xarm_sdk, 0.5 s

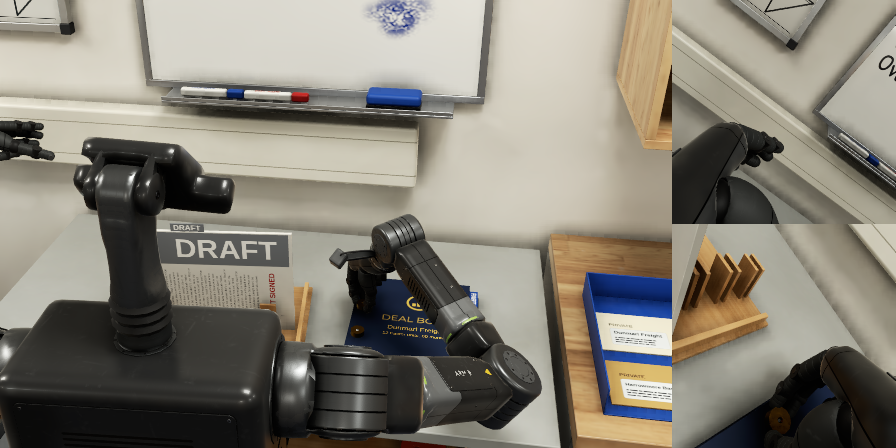R 551 -216 930, 0 0 -100, 89 45 0, 17, tips 14 31 124, 23 63 125, 6 64 125, -10 41 59, -21 40 54. L 527 341 1252, 50 -81 -30, -85 -52 -1, 96, tips 15 12 123, 21 -106 124, 4 -106 125, -13 -107 122, -28 -104 102. Base. Camera -687 -277 1823, 86 8 -50, 9 -100 -1
right.set_servo_cartesian([550.7, -215.8, 929.5, -179.9, -0.1, 117.0])
right.set_gripper_position(155)
right.move_thumb(14.3, 30.8, 123.7)
right.move_index(23.2, 62.7, 125.1)
right.move_middle(6.0, 63.8, 124.8)
right.move_ring(-9.7, 40.5, 59.2)
right.move_little(-21.3, 40.0, 53.9)
left.set_servo_cartesian([527.4, 340.7, 1251.6, -177.8, -72.5, -60.7])
left.set_gripper_position(850)
left.move_thumb(15.0, 12.0, 123.1)
left.move_index(21.1, -105.7, 124.2)
left.move_middle(4.0, -106.2, 125.3)
left.move_ring(-12.6, -106.9, 121.5)
left.move_little(-28.1, -104.4, 102.2)
base.move(0.0, 0.0, 0.0)

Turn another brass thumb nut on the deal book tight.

right.set_servo_cartesian([551.4, -215.5, 929.9, -179.7, 0.1, 90.2])
right.set_gripper_position(172)
right.move_thumb(14.5, 29.4, 123.9)
right.move_index(23.5, 64.1, 125.0)
right.move_middle(5.7, 65.0, 124.7)
right.move_ring(-9.7, 40.7, 59.1)
right.move_little(-21.0, 40.1, 53.2)
left.set_servo_cartesian([527.7, 341.5, 1251.0, -178.0, -72.6, -60.6])
base.move(0.0, -0.2, 0.0)
